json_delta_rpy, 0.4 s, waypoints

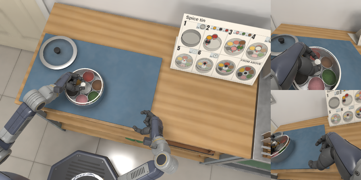R 389 -294 145, 20 74 -64, 96 -26 1, 37, tips 15 12 124, 15 82 126, 6 44 74, -10 40 66, -21 39 59. L 501 -1 108, 18 -67 -72, -97 -26 1, 8, tips 16 -31 124, 16 -62 125, 7 -45 63, -10 -43 56, -22 -42 51. Base. Camera 164 -326 1212, 31 7 -95, 23 -97 0

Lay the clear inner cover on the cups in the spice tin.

{"right": {"position": {"x": -0.1, "y": 0.0, "z": 0.0}, "thumb": {"thumb_x": -0.1, "thumb_y": -0.4, "thumb_z": 0.3}, "index": {"index_x": -0.5, "index_y": -0.3, "index_z": 0.0}, "middle": {"middle_x": 0.0, "middle_y": 0.0, "middle_z": 0.1}, "little": {"little_x": 0.4, "little_y": 0.5, "little_z": -0.3}}, "left": {"position": {"x": -0.2, "y": 0.2, "z": -28.0}, "grip": 0.00, "thumb": {"thumb_x": 0.7, "thumb_y": -10.4, "thumb_z": -3.0}, "index": {"index_x": 1.5, "index_y": 10.4, "index_z": -3.2}, "middle": {"middle_x": 0.0, "middle_y": -0.1, "middle_z": 0.0}, "ring": {"ring_x": -0.4, "ring_y": 0.4, "ring_z": -0.1}, "little": {"little_x": 0.4, "little_y": 0.0, "little_z": -0.1}}}
